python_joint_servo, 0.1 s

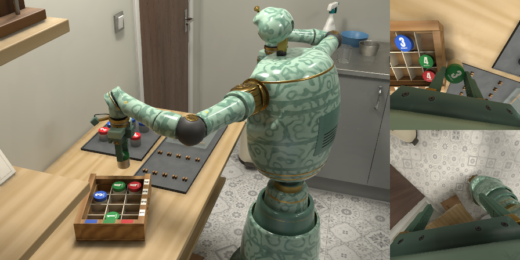R joints 123 86 -102 135 -122 119 -76, 341 -353 990, 0 0 -100, -100 8 0, 110. L joints 85 98 -70 97 132 -117 65, 357 587 978, -1 0 -100, 45 -89 0, 43. Torso joints 271. Base. Camera -695 1463 1820, 56 -68 -48, -77 -64 1
right.servo_j([2.145, 1.506, -1.779, 2.361, -2.123, 2.070, -1.333])
right.gripper.move(0.110)
left.servo_j([1.480, 1.707, -1.218, 1.686, 2.305, -2.041, 1.134])
left.gripper.move(0.043)
torso.move(0.271)
base.move(0.000, 0.000, 0.000)

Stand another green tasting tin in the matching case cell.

right.servo_j([2.146, 1.505, -1.779, 2.361, -2.124, 2.072, -1.333])
left.servo_j([1.455, 1.794, -1.227, 1.610, 2.301, -1.998, 1.336])
left.gripper.move(0.033)
